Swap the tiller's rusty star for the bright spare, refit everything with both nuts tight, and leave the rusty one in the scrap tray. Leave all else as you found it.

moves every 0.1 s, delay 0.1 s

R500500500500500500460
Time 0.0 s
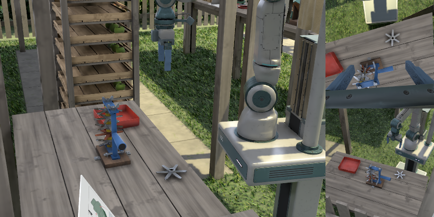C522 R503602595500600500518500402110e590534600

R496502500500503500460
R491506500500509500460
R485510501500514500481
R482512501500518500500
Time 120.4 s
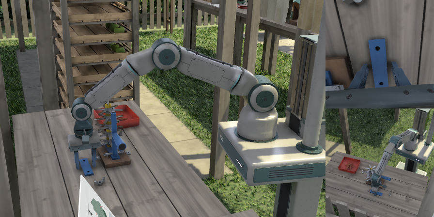C522 R430698584500600500407500465050e503591593

hold
hold
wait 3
R500491500
R500480500
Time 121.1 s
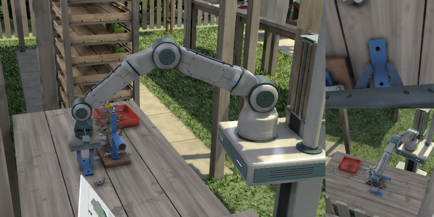C522 R430698584500600500407500465032e503591593

R500463500
R501450501
R502441503
R505439505
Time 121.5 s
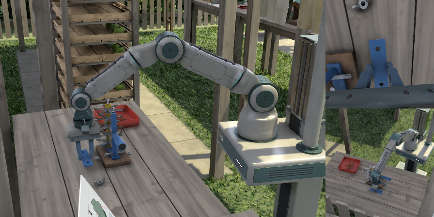C522 R431685584500600500407500464032e507584593

R507440508
R510441510
R513443514
R517446518
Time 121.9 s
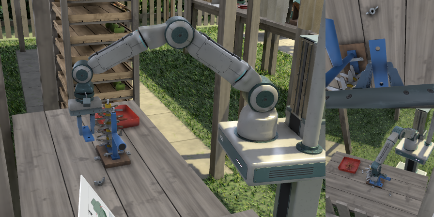C522 R433661587500600500407500464032e515571595

R522450523
R527456528
R532469532
R533483534
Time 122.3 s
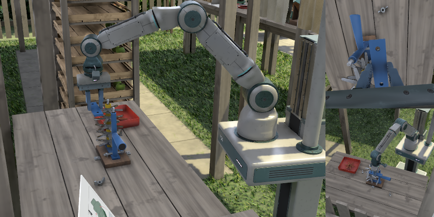C522 R442641595500600500407500464032e526558599

R526498526
R515507516
R506508506
hold
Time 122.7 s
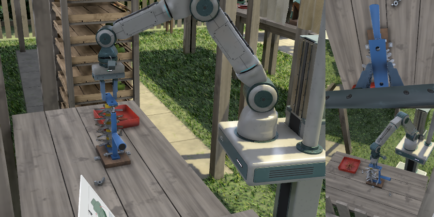C522 R452639606500600500407500464032e535551603

hold
R500499500
hold
R500500500
R500501499
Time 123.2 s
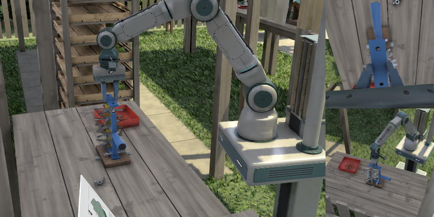C522 R453640606500600500407500464032e535551603

R500503499
R500504499
R500505500
R501505500
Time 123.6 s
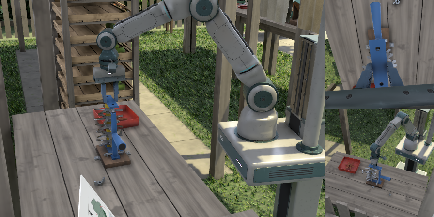C522 R453641606500600500407500464032e535552603

R501506500
R500505500
R500505500e498502504
R500505500
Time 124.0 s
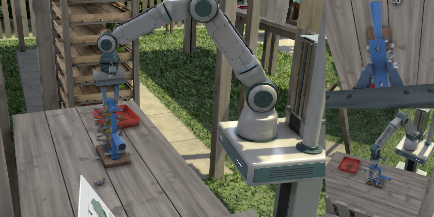C522 R453643606500600500407500464032e534552603

R500505500
R500505500
hold
hold
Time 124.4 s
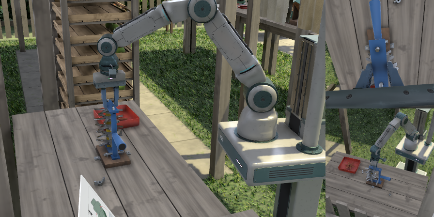C522 R453645606500600500407500464032e534553604

R500500501
R500500501500500500518
hold
hold
hold
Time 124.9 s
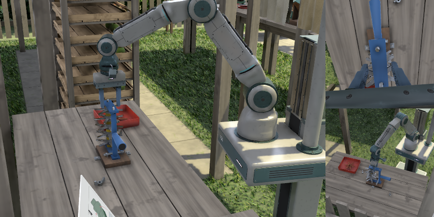C522 R453646606500600500407500464050e534553604

R501498500
R501492500
R500484501
R500476505500498500500
R500472513500496500506
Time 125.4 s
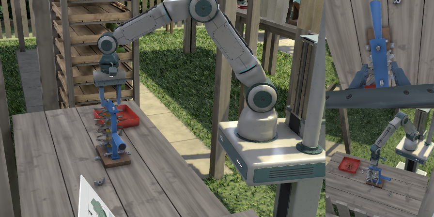C522 R453643606500600500407500464050e535552604

R500477528500494500500
R500487541500493500500
R500503549500492499500
R500515551500492500500
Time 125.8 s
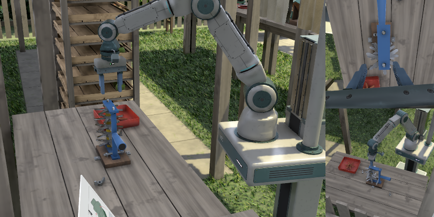C522 R453634616500600500409500458056e537551608

R500527548500492500500
R500535543500491500500
R500541536501491500500
R500545531501491500500
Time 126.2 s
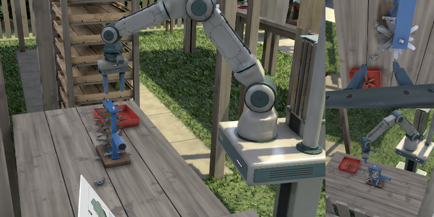C522 R453643635500600499415500447056e533554616

R501548526500492500500
R500551522500492500500
R500553517500492500500
R500554512500491500500
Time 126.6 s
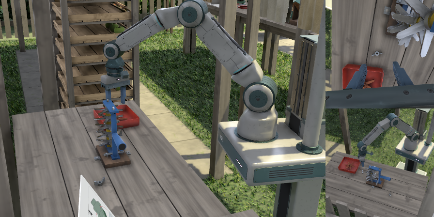C522 R453662646500600500422500438056e527562624

R500553508500492500500e483524516
R500549505500492501500
R500537503501494501500
R500525501501496500500
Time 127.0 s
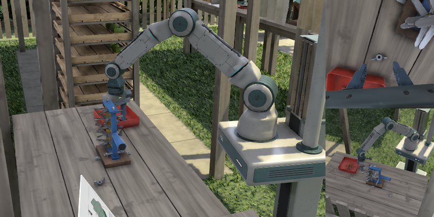C522 R453684650500600500430500429056e520572630

R500512500500498500500
hold
hold
R500499499
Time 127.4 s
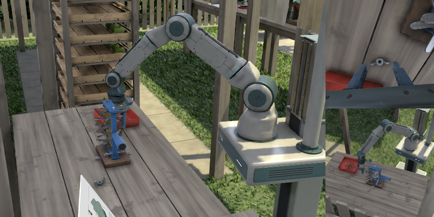C522 R453690651500600500432500426056e518575631

hold
hold
R500508500
R500516500
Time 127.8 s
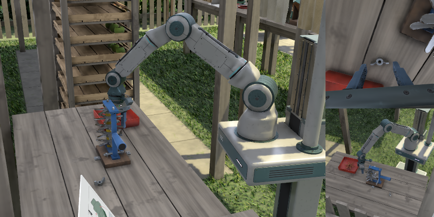C522 R453690651500600500432500426056e518575631

R500519500
R500514500
R500508500
hold
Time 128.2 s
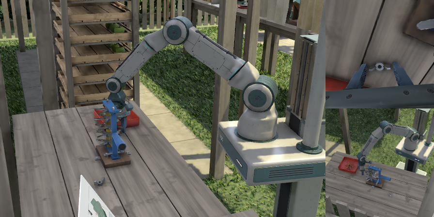C522 R453697650500600500432500426056e515579632

hold
R500500500500500500478
hold
hold
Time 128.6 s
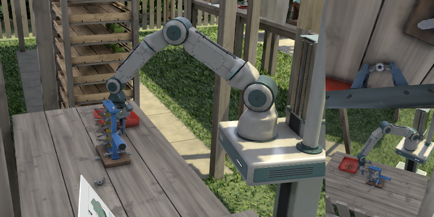C522 R453697651500600500432500426043e515579632

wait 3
R500491500500501500500
R500480500500502500500
R500463499500503500500
R500451498500504500500
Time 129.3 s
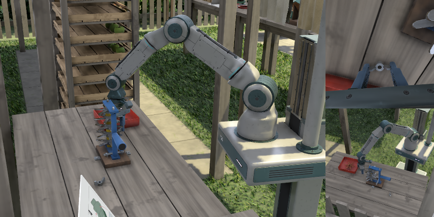C522 R453694651500600500431500427043e516577631

R500442495500505500500
R500441492500506500500
R499442487500506500500
R498443484500505500500
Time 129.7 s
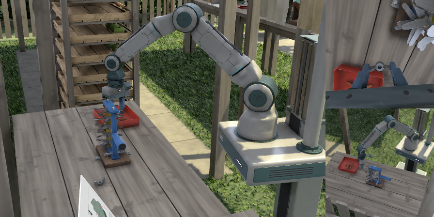C522 R453672649500600500427500432043e524566627

R497444478500505500500
R496446474500506499500
R496451467500506499500
R495457462500505500500
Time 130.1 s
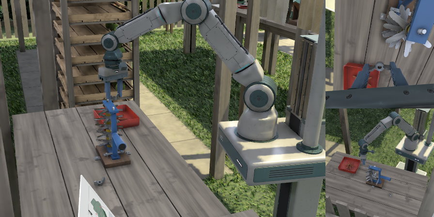C522 R452647639500600500421500439043e530557619

R495469455500505500500e508491483
R494482452500505500500
R495496460500504500500
R497504473500503500500
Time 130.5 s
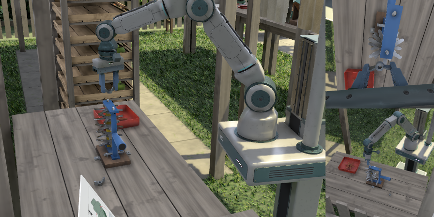C522 R449636621500600500417500444043e533553612

R499505487
hold
R500501500
hold
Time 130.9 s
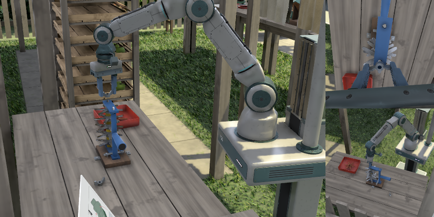C522 R449638616500600500416500446043e533553609

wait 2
R500500500
R500502500
R500504500
R500506500
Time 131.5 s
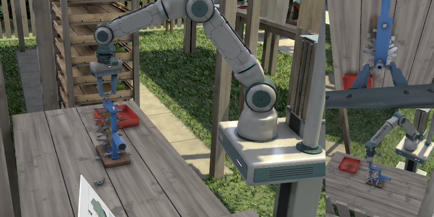C522 R449638616500600500416500446043e533554609

R500506500
R500506500
R500506500
R500505500
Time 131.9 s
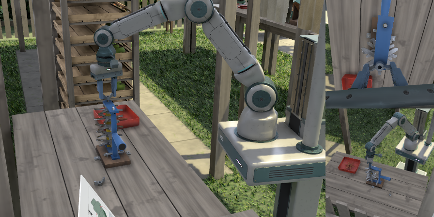C522 R449640616500600500416500446043e532554609

R500503500
hold
hold
R500501500500523500500
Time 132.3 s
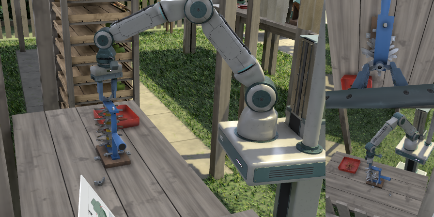C522 R449642616500600500416500446043e532554609

R500501500500542500500
R500501500500536500500
R500501500500516500513
hold
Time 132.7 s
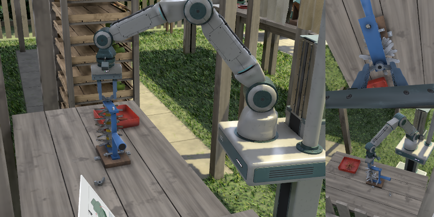C522 R449642616500600500401500483045e531554607

hold
hold
R500499498
R502497491
R504494485
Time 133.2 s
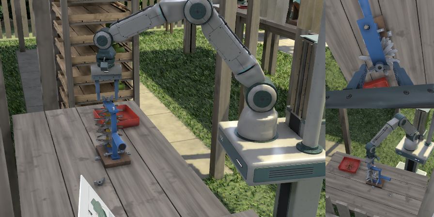C522 R449642616500600500401500484056e531555606

R509494489
R511496499
R507498512500499500500
R501499521500498500500
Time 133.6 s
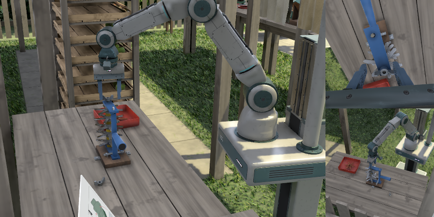C522 R452640613500600500401500484056e534552604

R501500528500497500500
R507500531500496500500
R516500523500496500500
R523500508500496500500
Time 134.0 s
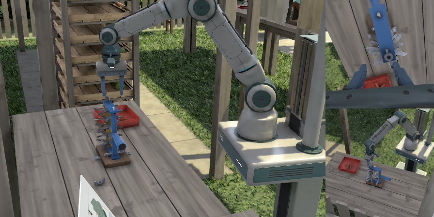C522 R454640623500600500402500479056e535552608

R524500491500496500500
R520500479500496500500
R508500471500495500500
R496500470500495499500
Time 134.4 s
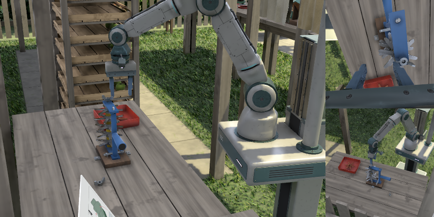C522 R462640619500600500403500474056e542547608

R483500479500495499500
R476501492500496500500
R474501509500496500500
R478501521500495500500
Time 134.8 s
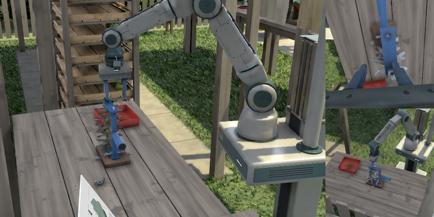C522 R456640613500600500405500468056e538549605

R488501531500495501500
R500500533500496501500
R513499525500496501500
R522500512500496500500
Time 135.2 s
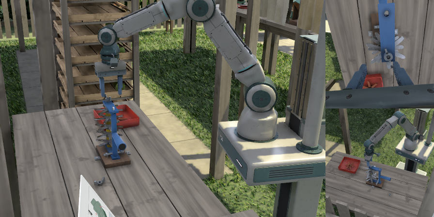C522 R452640622500600500407500462056e534553609

R526500496500496500500
R524500483500496500500
R513500472500496500500
R502500470500495499500
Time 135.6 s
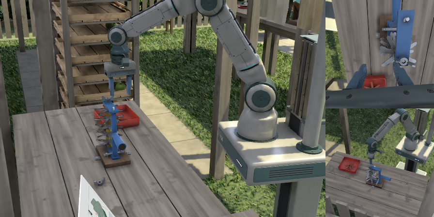C522 R461640622499600500410499457056e541548609

R488500477500495499500e491506497
R477500489500495500500e483511502
R473501504500496500500
R474501516500496500500
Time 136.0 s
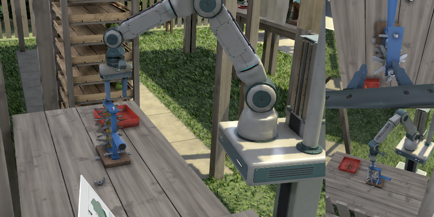C522 R456640614500600500413500451055e539549608

R483501527500496500500
R494500533500496501500
R509500528500496501500
R520500516500496500500
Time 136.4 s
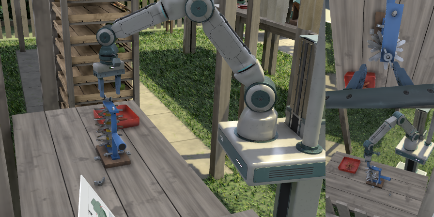C522 R451641624500600500416500446056e533554611

R526500500500496500500
R526500488500495500500
R518499476500495500500
R507500471500495499500
